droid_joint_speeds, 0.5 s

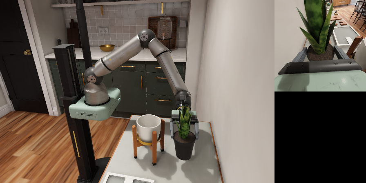R joints -11 51 -26 100 -72 49 -36, 575 -286 166, 5 -92 -39, -100 -4 -4, 93. Torso joints 540. Base. Camera 537 -948 677, -22 88 -42, 97 22 -4

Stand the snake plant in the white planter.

[-0.15, -0.57, -0.13, 0.32, -0.08, 0.08, -0.05, 0.25, 0.000, 0.000, 0.000, 0.000]
